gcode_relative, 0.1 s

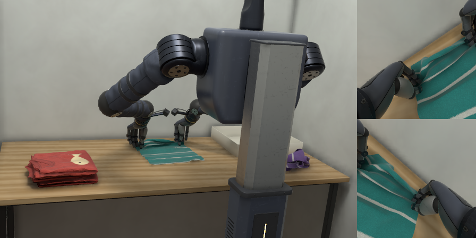R 670 -21 16, 2 5 -100, 99 14 2, 1, tips 15 38 125, 21 54 126, 4 55 125, -13 56 121, -28 56 109. L 644 170 16, 2 -4 -100, -100 -7 -2, 6, tips 15 -34 125, 21 -54 126, 4 -58 125, -13 -52 122, -27 -56 109. Base. Camera -1134 630 610, 91 -32 -24, -32 -95 7

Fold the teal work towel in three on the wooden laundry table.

T1 G91 G1 X0.0 Y0.0 Z0.0 A0.0 B0.0 C0.0 S0.0
T1 M100 (thumb) 0.0 1.5 -0.2
T1 M100 (index) 0.1 -1.6 -0.7
T1 M100 (middle) 0.0 -1.8 0.2
T1 M100 (ring) 0.0 -1.7 0.0
T1 M100 (little) 0.4 -1.6 0.0
T2 G91 G1 X0.0 Y0.0 Z0.0 A0.0 B0.0 C0.0 S0.5
T2 M100 (thumb) 0.0 -1.8 0.1
T2 M100 (index) 0.1 1.7 -0.2
T2 M100 (middle) 0.0 1.2 0.5
T2 M100 (ring) 0.0 1.0 0.0
T2 M100 (little) 0.2 1.6 0.0
